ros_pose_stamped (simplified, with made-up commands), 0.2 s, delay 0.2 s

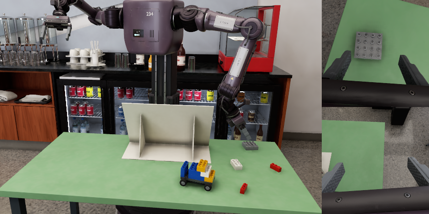R 345 -394 546, 60 28 -75, 46 -89 4, 110. L 43 527 84, -27 46 -84, 86 50 0, 83. Base. Camera 1428 721 633, -86 -42 -29, -44 90 1
right_pose: {position: {x: 0.3449, y: -0.3938, z: 0.5456}, orientation: {x: -0.907, y: -0.228, z: -0.347, w: 0.065}}
right_gripper: {position: 0.1100}
left_pose: {position: {x: 0.0434, y: 0.5269, z: 0.0841}, orientation: {x: -0.479, y: -0.832, z: -0.139, w: 0.244}}
left_gripper: {position: 0.0826}
base: {forward: 0.0000, left: 0.0000, turn_left: 0.000}

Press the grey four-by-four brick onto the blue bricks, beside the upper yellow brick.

right_pose: {position: {x: 0.3451, y: -0.3937, z: 0.5454}, orientation: {x: -0.907, y: -0.228, z: -0.348, w: 0.064}}
left_pose: {position: {x: 0.0252, y: 0.5260, z: 0.0661}, orientation: {x: -0.477, y: -0.834, z: -0.139, w: 0.242}}
